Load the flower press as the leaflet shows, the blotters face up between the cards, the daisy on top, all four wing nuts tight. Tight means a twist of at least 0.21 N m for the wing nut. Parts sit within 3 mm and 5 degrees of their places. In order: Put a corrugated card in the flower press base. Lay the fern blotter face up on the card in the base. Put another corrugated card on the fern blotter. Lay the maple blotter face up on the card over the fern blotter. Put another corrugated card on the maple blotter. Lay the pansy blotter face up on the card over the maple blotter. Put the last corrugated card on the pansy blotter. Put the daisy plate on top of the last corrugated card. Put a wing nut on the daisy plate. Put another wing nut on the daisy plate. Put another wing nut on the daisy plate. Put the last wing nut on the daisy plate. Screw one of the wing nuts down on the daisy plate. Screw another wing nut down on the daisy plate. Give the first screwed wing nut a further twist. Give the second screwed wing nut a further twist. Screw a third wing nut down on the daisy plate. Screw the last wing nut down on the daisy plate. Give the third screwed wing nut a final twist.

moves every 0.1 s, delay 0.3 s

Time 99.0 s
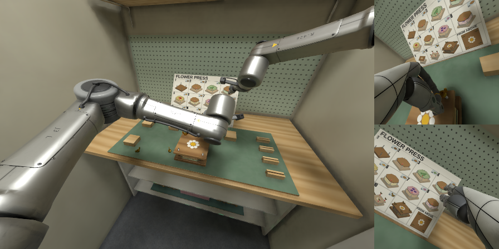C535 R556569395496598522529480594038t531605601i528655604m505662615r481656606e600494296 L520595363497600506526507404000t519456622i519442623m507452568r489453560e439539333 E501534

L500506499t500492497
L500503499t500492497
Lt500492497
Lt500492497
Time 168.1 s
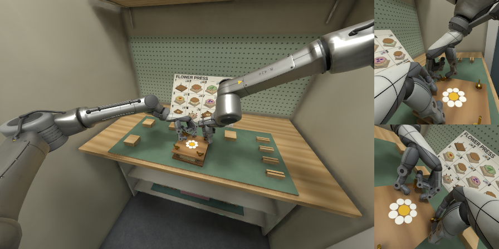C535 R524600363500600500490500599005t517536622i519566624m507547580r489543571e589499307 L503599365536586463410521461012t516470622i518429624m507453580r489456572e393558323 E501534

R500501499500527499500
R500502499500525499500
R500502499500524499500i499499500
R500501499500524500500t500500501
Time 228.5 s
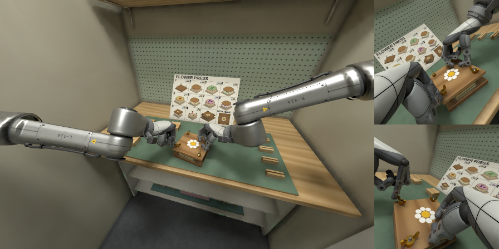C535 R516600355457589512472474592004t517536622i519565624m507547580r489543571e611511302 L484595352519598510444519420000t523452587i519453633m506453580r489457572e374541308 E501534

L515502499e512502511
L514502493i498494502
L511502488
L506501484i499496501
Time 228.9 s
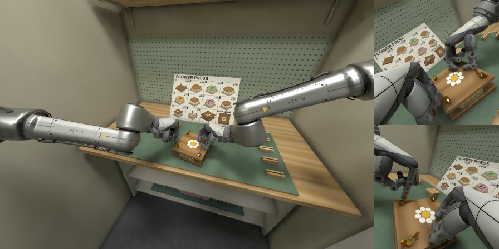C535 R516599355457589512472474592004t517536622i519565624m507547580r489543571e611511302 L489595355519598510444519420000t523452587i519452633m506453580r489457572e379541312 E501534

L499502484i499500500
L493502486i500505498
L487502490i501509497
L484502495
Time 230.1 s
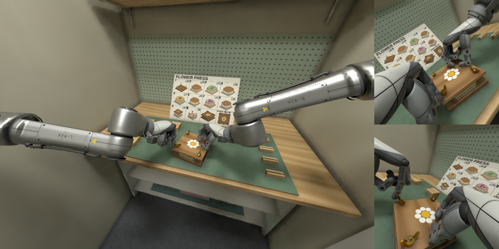C535 R516599355457589512472474592004t517536622i519565624m507547580r489543571e611511302 L484595352519598510443519420000t523452587i519451633m506453580r489457572e374542308 E501534

L516501498i499499501
L514501492i499498501
L510501487i499498501
L507503483
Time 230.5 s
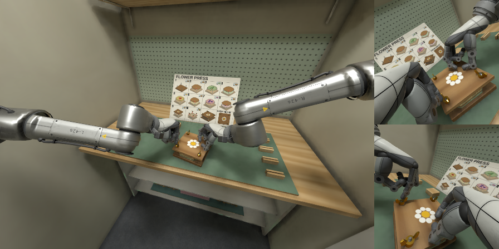C535 R516599355457589512472474592004t517536622i519565624m507547580r489543571e611511302 L490595355519598510444519420000t523452587i520456631m506453580r489457572e379542312 E501534

L503504481
L499505481
L495506485i501506498
L491506490i501505498
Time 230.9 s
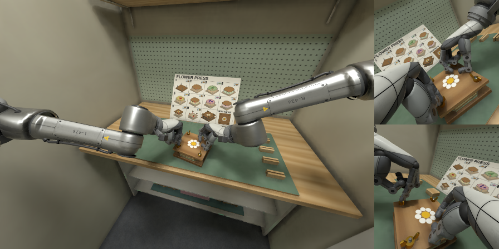C535 R516599355457589512472474592004t517536622i519565624m507547580r489543571e611511301 L491594351519598511444520420000t523452587i519451633m506453580r489457572e379542312 E501534

Rt498492505 L488507498i502511496
Rt498491505 L487506506i502515495
Rt498490505 L490504511i502516495e496495495
Rt498489505 L496503515i501509497e501495500
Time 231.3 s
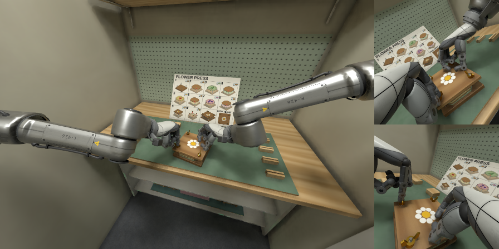C535 R516600355456589512472474592002t518538622i519565624m507547580r489543571e610511302 L487594347520597511444520420000t523452587i517437637m506453580r489457572e374542308 E501534

L504502515i500501500
L509501512i499497501
Rt498488505 L513501508i499496502
Rt498488504 L516501503
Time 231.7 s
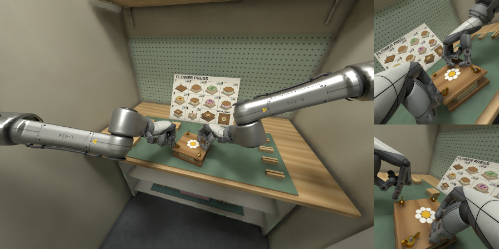C535 R516600355456589512472474592002t518538622i519565624m507547580r489543571e611511302 L485596352519598510444519420000t523452587i520455632m506453580r489457572e374541308 E501534

L515501497i499493503
Rt498488504 L513501490i499494502
L509501485i499494502
Rt498488505 L503502484i499496501
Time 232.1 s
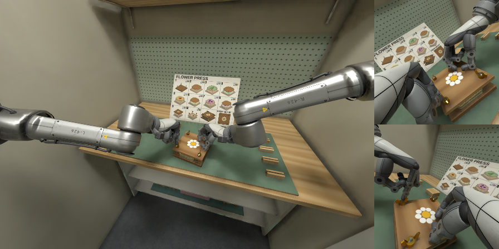C535 R516600355457589512472474592003t518537622i519565624m507547580r489543571e611511302 L490596355519598510443519420000t522453587i519452633m506453580r489457572e379542312 E501534

L496502485
L491502489i500501500
Rt498487505 L493501494
L497501498i501503499
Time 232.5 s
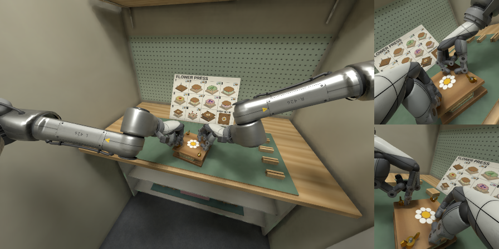C535 R516600355456589512472474592003t517537622i519565624m507547580r489543571e610511302 L492596349519598510444520420000t523452587i518444636m506453580r489457572e379543312 E501534

Li500503499
hold
L498501500i500505499
Rt497486505 L493501499i501506498
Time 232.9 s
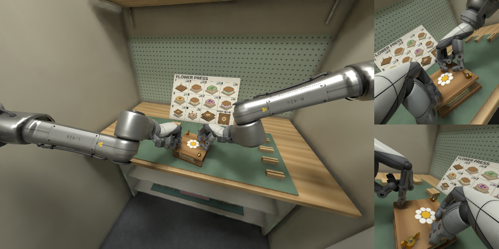C535 R516600355456589512472474592003t517537622i519565624m507547580r489543571e610511302 L490596347519598510444520420000t523452587i518442636m506453580r489457572e378543311 E501534

L487502498500499500500e488495489
L484502503i501508497
L486501509i500503499
L492501515500500500500i500502499
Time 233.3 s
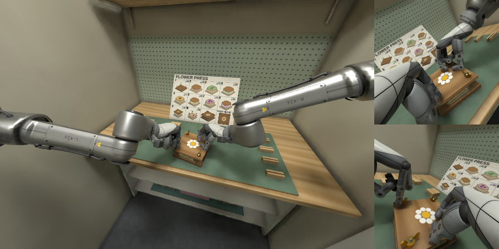C535 R516599355456589512472474592003t517537622i519565624m507547580r489543571e610511302 L488596346520598510444520420000t523452587i519448634m506453580r489457572e375542309 E501534

Rt497485505 L498501516i500498501
L505501516i499496502
L511501513i499495502
L515501508
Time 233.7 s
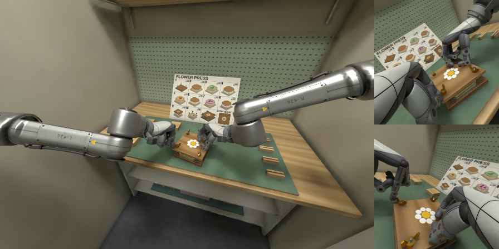C535 R516599355457589512472474592003t517537622i519565624m507547580r489543571e611511302 L484596351520598510444519420000t522453587i520454632m506453580r489457572e373541307 E501534

L516502502
Rt497485505 L515501496i499494502
L513501490i499494502
Rt497485505 L509501485i499495501
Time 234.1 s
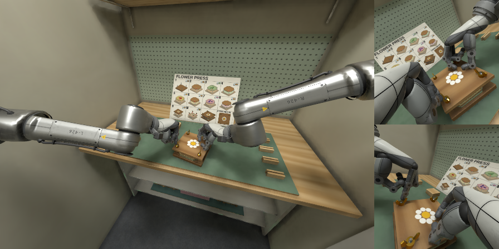C535 R516599355457589512472474592003t517537622i519565624m507547580r489543571e611511302 L489596355520598510444519420000t522453587i519452633m506453580r489457572e378542311 E501534

L503502483
L496502484
L491501488
L487501493e489496489
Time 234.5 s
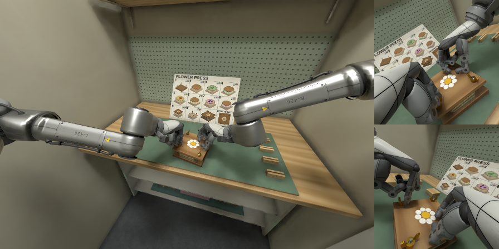C535 R516599355456589512472474592003t517537622i519565624m507547580r489543571e610511302 L492596349520597510444520420000t523452587i518445635m506453580r489457572e380543313 E501534

Rt497484505 L484502498e488495487
L485502505i500499500e488494488
L488502511e493496492
L493501515
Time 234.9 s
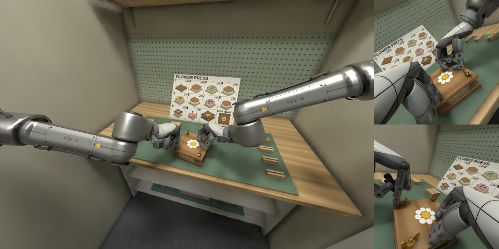C535 R516600355456589512472474592003t517537622i519565624m507547580r489543571e610511302 L487596346520597510444520420000t523452587i518448635m506453580r489457572e375543309 E501534

L499501516i499497501
L505501515
L510501512
L514501507
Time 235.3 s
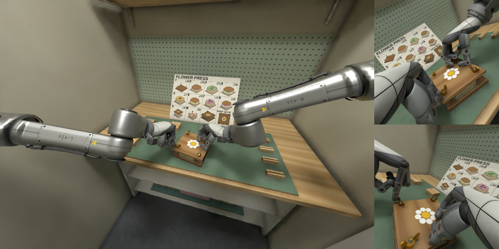C535 R516600355457589512472474592003t517537622i519565624m507547580r489543571e611511302 L485596352520598510444520420000t522453587i519451634m506453580r489457572e374542307 E501534

L516502501i499494502
Rt497484505 L515501494
L513501488
L507501485
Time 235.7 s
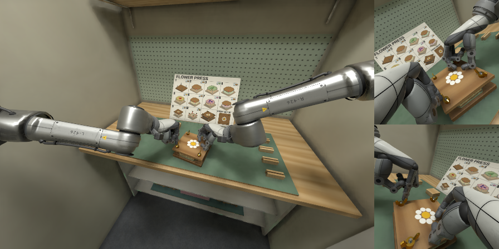C535 R516600355457589512472474592004t517536622i519565624m507547580r489543571e611511302 L490596355520598510444519420000t522452587i519449634m506453580r489457572e378543312 E501534

L501502484
L494501486i500501500
L491501490
L493502494i500503499
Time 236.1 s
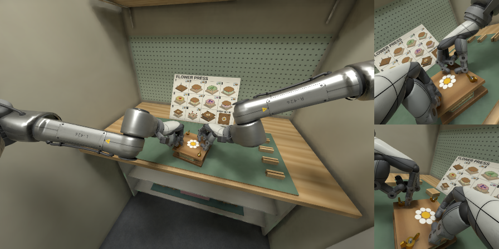C535 R516600355456589512472474592004t517536622i519565624m507547580r489543571e610511302 L492596349520597510444520420000t523452587i518442636m506453580r489457572e380544313 E501534

Li501504499
Li501506498
Rt497483505 Li501506498
L498501500i501507498
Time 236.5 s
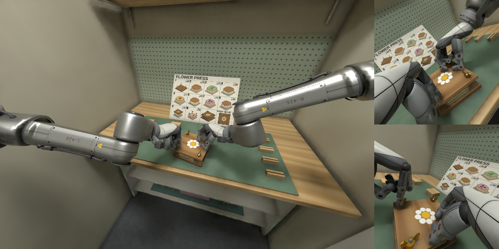C535 R516600355456589512472474592004t517536622i519565624m507547580r489543571e610511302 L490596346520597510444520420000t523452587i518443636m506453580r489457572e377544311 E501534

L494501500i500502499
L489501500i500501499e493494491
L487501503
L488501508i500501499
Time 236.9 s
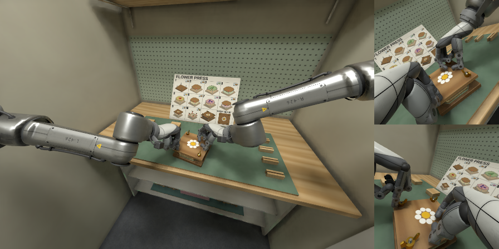C535 R516600355456589512472474592004t517536622i519565624m507547580r489543571e610511302 L489596346520597510444520420000t523452587i519450634m506453580r489457572e376544310 E501534

L492501512i500499501
L497501513i499498501
L501501512i500499501
L505502511i500498501
